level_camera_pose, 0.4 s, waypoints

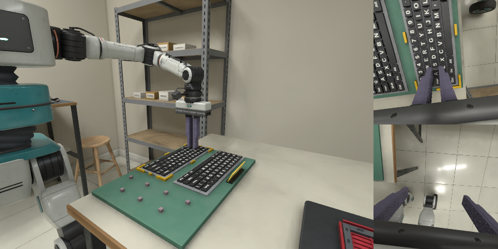R -370 32 205, 0 100 0, -63 0 -77, 128. L 23 257 710, 0 100 0, -82 0 57, 15. Base. Camera 1049, 0 24 97, 100 0 0
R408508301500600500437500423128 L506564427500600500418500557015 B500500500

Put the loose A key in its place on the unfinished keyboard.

L506566427500600500417500556000
